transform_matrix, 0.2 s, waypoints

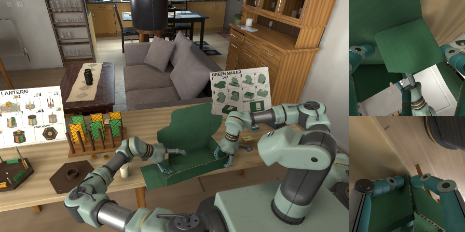R 480 -98 831, -1 8 -100, -48 88 8, 13, tips 0 -14 143, 13 8 144, -12 7 142. L 533 132 861, 16 -81 -57, 99 17 4, 111, tips 0 64 147, 55 -32 147, -54 -32 147. Base. Camera -199 310 1605, 81 -19 -56, -22 -98 1
right matrix: -0.880 -0.475 -0.014 0.480 -0.474 0.876 0.083 -0.098 -0.027 0.079 -0.996 0.831; gripper: 0.013; thumb: 0.000 -0.014 0.143; index: 0.013 0.008 0.144; middle: -0.012 0.007 0.142
left matrix: -0.066 0.985 0.159 0.533 0.564 0.168 -0.809 0.132 -0.823 0.036 -0.566 0.861; gripper: 0.111; thumb: 0.000 0.064 0.147; index: 0.055 -0.032 0.147; middle: -0.054 -0.032 0.147
base: 0.000 0.000 0.000

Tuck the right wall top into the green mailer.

right matrix: -0.862 -0.507 0.016 0.481 -0.500 0.854 0.143 -0.100 -0.086 0.116 -0.990 0.823; gripper: 0.000; thumb: 0.000 -0.009 0.141; index: 0.002 0.001 0.138; middle: -0.007 0.004 0.140
left matrix: -0.036 0.987 0.155 0.531 0.574 0.147 -0.805 0.133 -0.818 0.060 -0.572 0.851; gripper: 0.129; thumb: 0.000 0.054 0.147; index: 0.098 -0.028 0.131
base: 0.000 0.000 0.001
